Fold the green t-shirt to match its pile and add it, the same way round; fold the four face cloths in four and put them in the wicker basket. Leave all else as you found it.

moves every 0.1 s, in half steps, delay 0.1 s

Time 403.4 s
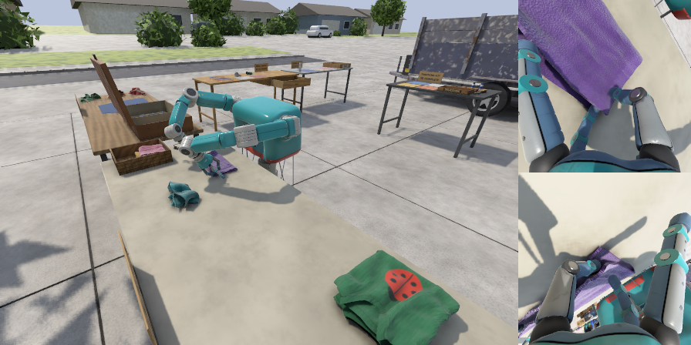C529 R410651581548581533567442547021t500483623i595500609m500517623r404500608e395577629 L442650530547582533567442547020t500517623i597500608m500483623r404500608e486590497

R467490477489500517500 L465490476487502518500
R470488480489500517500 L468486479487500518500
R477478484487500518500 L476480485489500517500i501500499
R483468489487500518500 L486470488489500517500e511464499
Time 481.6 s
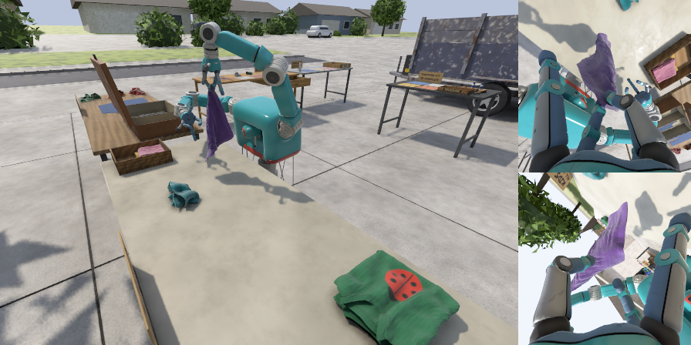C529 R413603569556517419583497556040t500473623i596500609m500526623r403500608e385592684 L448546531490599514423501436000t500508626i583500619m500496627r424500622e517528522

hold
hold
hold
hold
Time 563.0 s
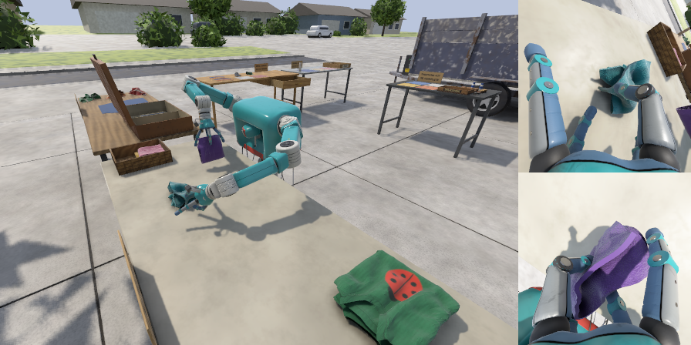C529 R432624561512595471467531589006t500473623i575500622m500492621r424500622e395562641 L430641452425555535450417524040t500527624i592500612m500474623r410500614e529601475

hold
hold
hold
hold
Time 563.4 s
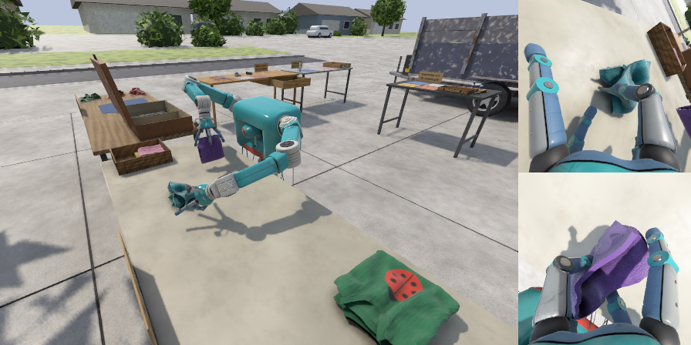C529 R432624561512595471467531589006t500473623i575500622m500492621r424500622e395562641 L430641452425555535450417524040t500527624i592500612m500474623r410500614e529601475

hold
hold
hold
hold
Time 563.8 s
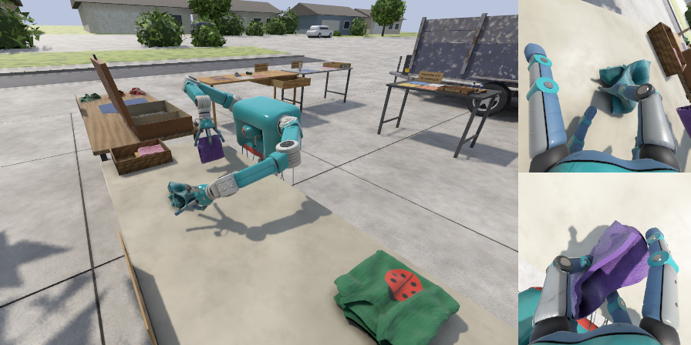C529 R432624561512595471467531589006t500473623i575500622m500492621r424500622e395562641 L430641452425555535450417524040t500527624i592500612m500474623r410500614e529601475

hold
R497494503500502500500
R493492505500506500500
R485488508498508499500
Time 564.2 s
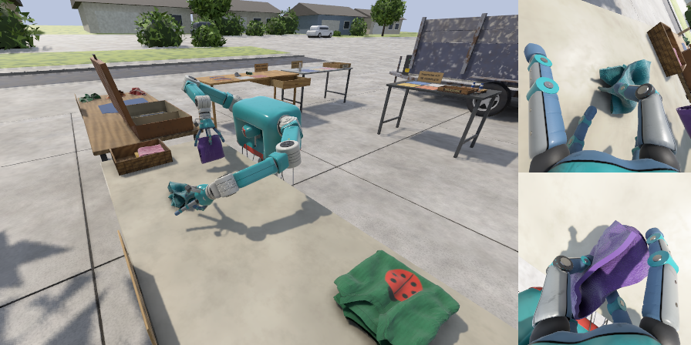C529 R432624561512595471467531589006t500473623i575500622m500492621r424500622e395562641 L430641452425555535450417524040t500527624i592500612m500474623r410500614e529601475

R478484513500510500500
R467478517500514500500
R460474519500518500500
R449470523501524498500
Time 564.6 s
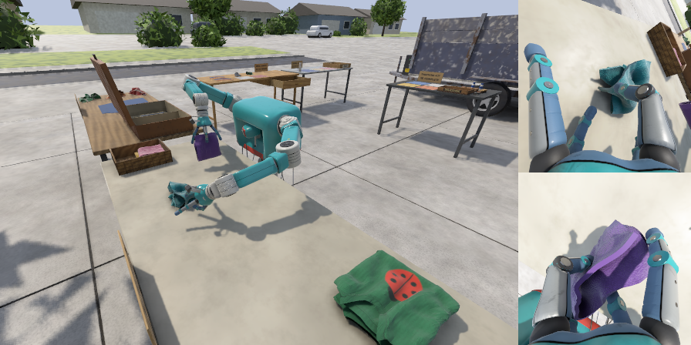C529 R427621563509595470474531591006t500473623i575500622m500492621r424500622e395561646 L430641452425555535450417524040t500527624i592500612m500474623r410500614e529601475

R443468525501526498500
R438470527500526500500
R436472527502528501500
R431476526503530500500
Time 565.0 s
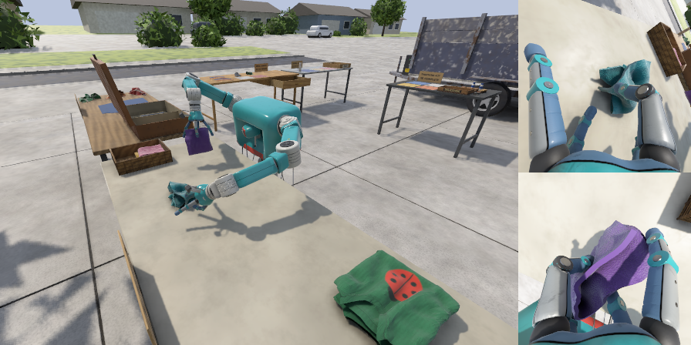C529 R414615568505595469492531595006t500473623i575500622m500492621r424500622e393559655 L430641452425555535450417524040t500527624i592500612m500474623r410500614e529601475

R431480523501530498500
R430486525499530502500e500494531
R430488525496528505500
R428488523495528506500
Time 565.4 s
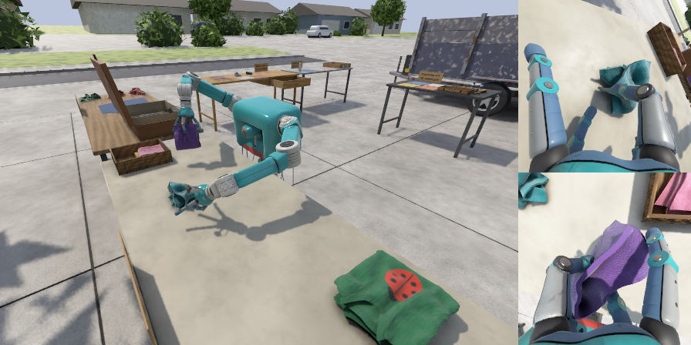C529 R398612574498595470513530594006t500473623i575500622m500493621r424500622e393558662 L430641452425555535450417524040t500527624i592500612m500474623r410500614e529601475

R425492523496530505500
R424492522496530505500
R424492522496530505500
R421492520495530506500
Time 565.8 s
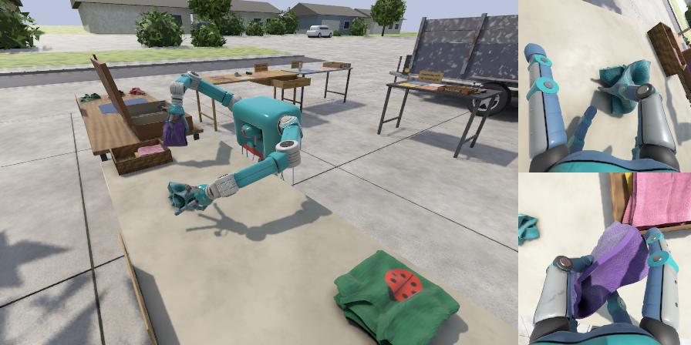C529 R381610579488594469532534588006t500473623i575500622m500492621r424500622e392559668 L430641452425555535450417524040t500527624i592500612m500474623r410500614e529601475

R425494515495530506500
R426494511496530505500
R425494508496530505500
R426496501495528506500e500502484
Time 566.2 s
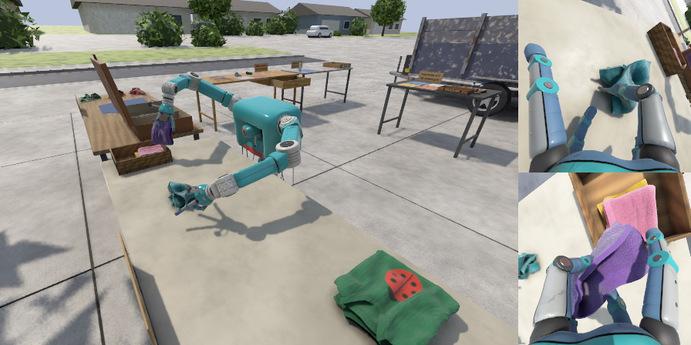C529 R364609582477593470550538578006t500473623i575500622m500492621r424500622e392561669 L430641452425555535450417524040t500527624i592500612m500474623r410500614e529601475

R429498495492526509500
R428500489489522509500
R425506487488520511500
R425512484486518514500
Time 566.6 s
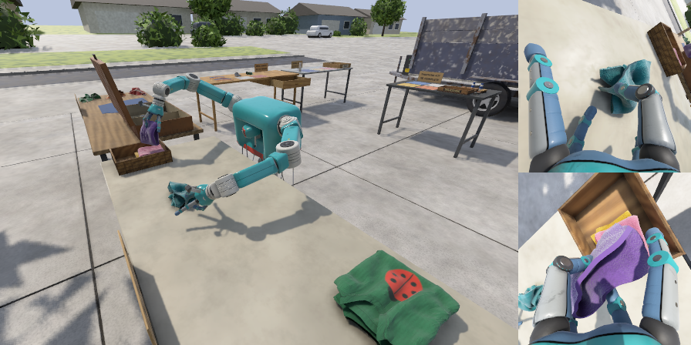C529 R347609581467589470561545565006t500473623i575500622m500492621r424500622e391562665 L430641452425555535450417524040t500527624i592500612m500474623r410500614e529601475

R426518479486518514500
R430522475484518513500
R437526473484516513500
R450530476488512511500
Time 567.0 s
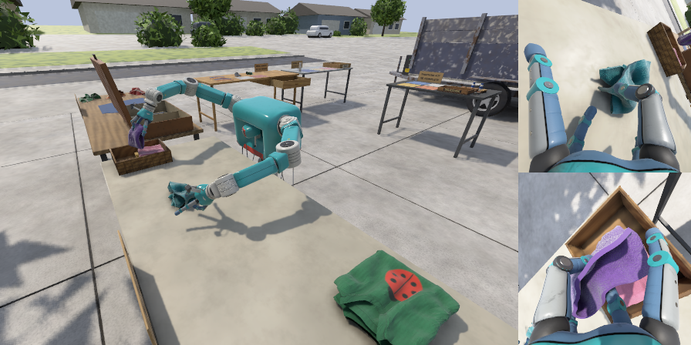C529 R330614576454582466565557551006t500473623i575500622m500492621r424500622e389568658 L430641452425555535450417524040t500527624i592500612m500474623r410500614e529601475

R461534478491508511500
R470540480494504510500
R477544484495500509500
R483538489495500506500
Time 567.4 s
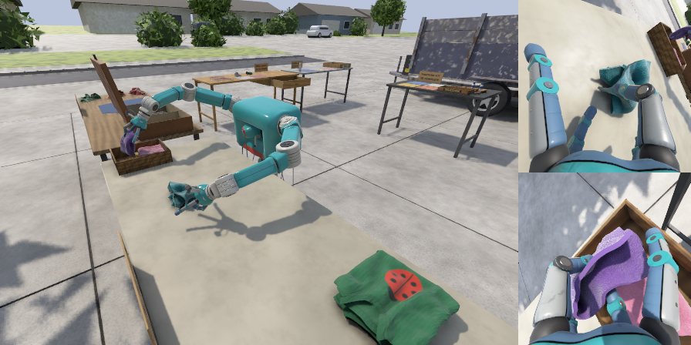C529 R320622571446576464563565543006t500473623i575500622m500492621r424500622e387575652 L430641452425555535450417524040t500527624i592500612m500474623r410500614e529601475

R488528493496500505500
R494518495497500503500m500481485
R498510499
R500502500
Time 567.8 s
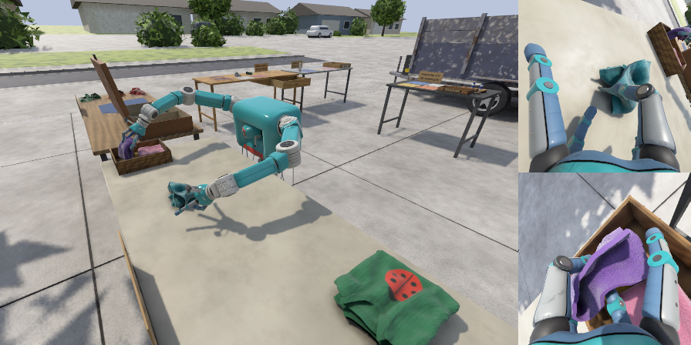C529 R317629569444573462560568542006t500473623i575500622m500492621r424500622e386579650 L430641452425555535450417524040t500527624i592500612m500474623r410500614e529601475

R502498501499500502500
R502496501m500481485
Rt500520491
hold
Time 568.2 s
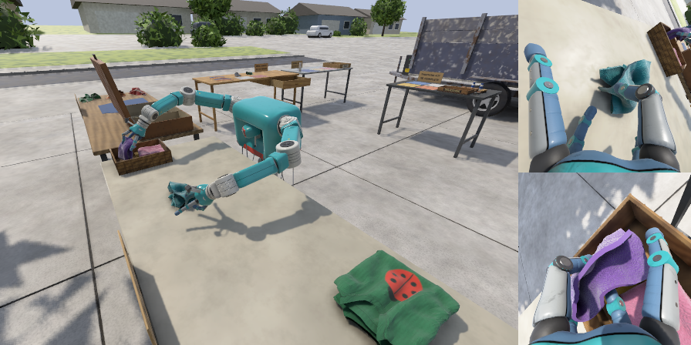C529 R317630569443573462560568542006t500472623i575500622m500491621r424500622e386580650 L430641452425555535450417524040t500527624i592500612m500474623r410500614e529601475

hold
hold
Rm500481485
hold
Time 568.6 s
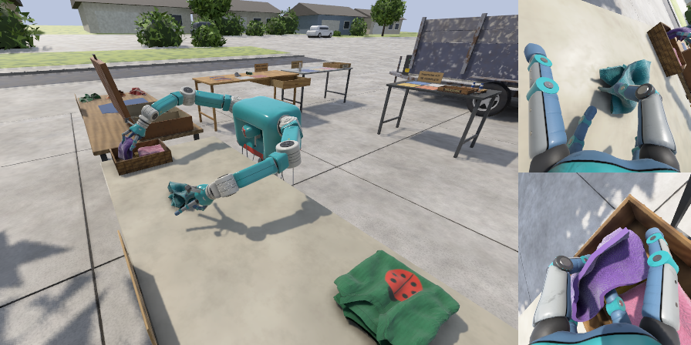C529 R317630569443573462560568542006t500472623i575500622m500491621r424500622e386580650 L430641452425555535450417524040t500527624i592500612m500474623r410500614e529601475

hold
hold
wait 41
R498496499
R494496495499500502500
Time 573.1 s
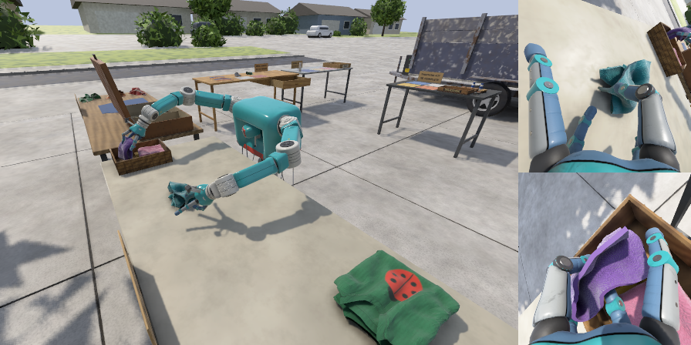C529 R317630569443573462560568542006t500472624i575500622m500491621r424500622e386580650 L430641452425555535450417524040t500527624i592500612m500474623r410500614e529601475

R486496491497502503500
R479496488496502505500
R478498486496500505500
R481500489496500505500
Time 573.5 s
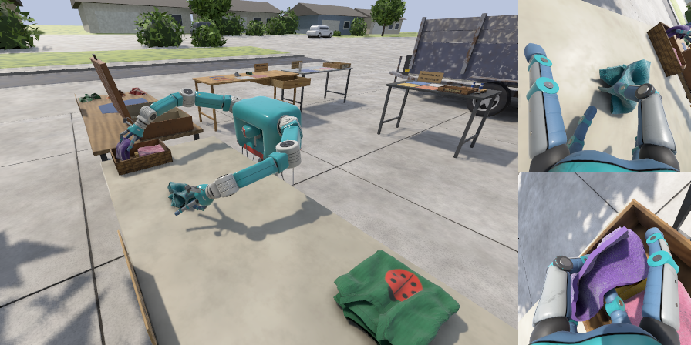C529 R314630567442571461559570540006t500472624i575500622m500491621r424500622e386582646 L430641452425555535450417524040t500527624i592500612m500474623r410500614e529601475

R486500491495500506500m500481485
R490502494
R494508495496500505500
R497514497
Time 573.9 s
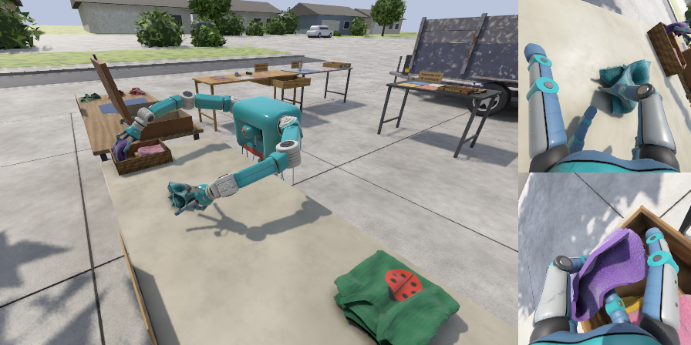C529 R310631565440569459557573539005t500472624i575500622m500491621r424500622e387585643 L430641452425555535450417524040t500527624i592500612m500474623r410500614e529601475

R499520502
R502522501499500502500
R505520504e501502498 Le502500501
R508518506501500498500
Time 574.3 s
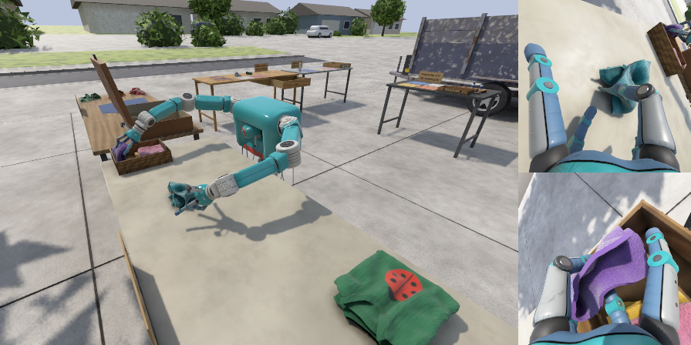C529 R310636564439567458556574538005t500472624i575500622m500491621r424500622e386587643 L430641452425555535450417524040t500527624i592500612m500474623r410500614e529601475

R514514509
R518514513503502497500
R520508514504500495500
R520504514505500494500
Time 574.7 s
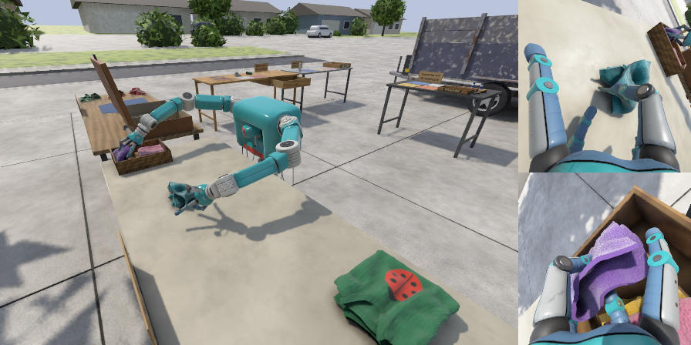C529 R312640566440569459557573539005t500472624i575500622m500491621r424500622e386586645 L430641452425555535450417524040t500527624i592500612m500474623r410500614e529601475

R520504514504500493500
R517502511504500493500
R514500509
R510498506503500497500
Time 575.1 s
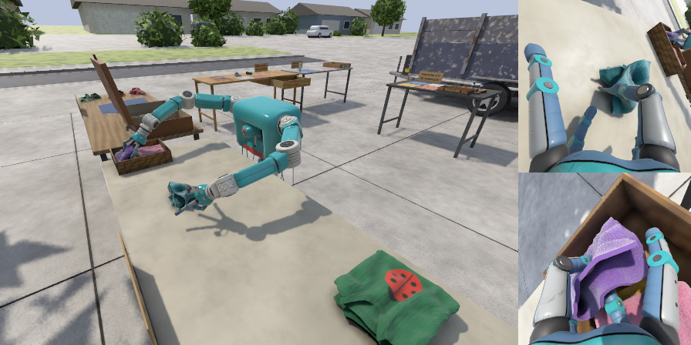C529 R316642568444573462560568541006t500472624i575500622m500491621r424500622e386585648 L430641452425555535450417524040t500527624i592500612m500474623r410500614e529601475

hold
hold
hold
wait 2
R505498504501500498500
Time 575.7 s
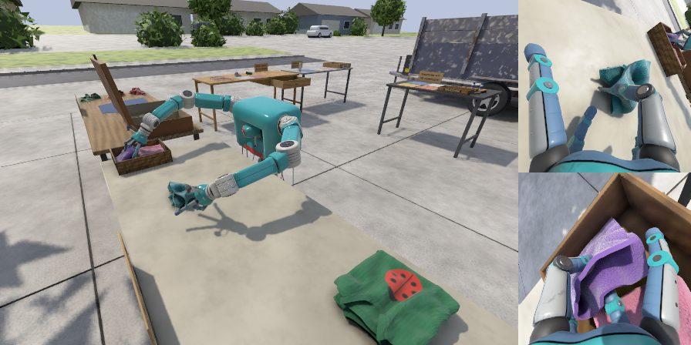C529 R317642569445574462561567542006t500472624i575500622m500491621r424500622e386584648 L430641452425555535450417524040t500527624i592500612m500474623r410500614e529601475

R508500506503500497500
R509502508502500494500
R509502505502500494500
R506500502
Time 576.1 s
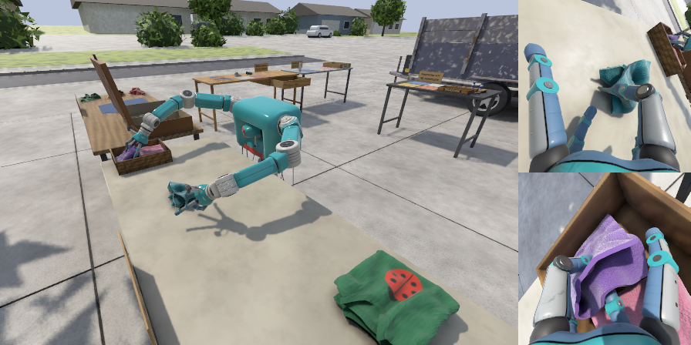C529 R319643570447577464563564543006t500472624i575500622m500491621r424500622e385584649 L430641452425555535450417524040t500527624i592500612m500474623r410500614e529601475

R504496501501500498500
hold
R502496501
Rt500513494i498500501m500486490r502500501
